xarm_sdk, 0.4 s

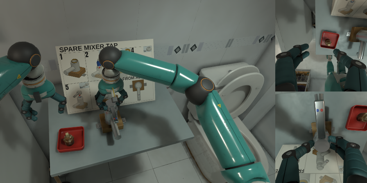R 558 29 977, 4 -1 -100, 2 100 -1, 35, tips 0 -26 144, 12 26 145, -12 27 146. L 536 254 1028, 0 0 -100, -2 -100 0, 65, tips 0 42 145, 12 -41 146, -12 -40 146. Camera 77 139 1583, 63 -28 -73, -32 -94 9
right.set_servo_cartesian([557.6, 28.7, 977.1, -179.4, 2.0, 178.6])
right.set_gripper_position(237)
right.move_thumb(0.0, -25.8, 143.9)
right.move_index(11.5, 25.7, 145.4)
right.move_middle(-11.5, 27.1, 145.8)
left.set_servo_cartesian([535.6, 253.6, 1028.3, -179.8, -0.2, -1.3])
left.set_gripper_position(440)
left.move_thumb(0.0, 41.9, 144.9)
left.move_index(11.5, -40.6, 146.3)
left.move_middle(-11.5, -40.3, 146.5)

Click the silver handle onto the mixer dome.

right.set_servo_cartesian([555.4, 28.8, 979.3, -178.3, 1.7, 179.0])
right.set_gripper_position(271)
right.move_thumb(0.0, -29.5, 144.5)
right.move_index(11.5, 28.8, 145.7)
right.move_middle(-11.5, 30.3, 146.2)
left.set_servo_cartesian([535.5, 253.6, 1028.2, -179.8, -0.2, -1.3])
left.set_gripper_position(442)
left.move_index(11.5, -40.5, 146.3)
left.move_middle(-11.5, -40.2, 146.4)
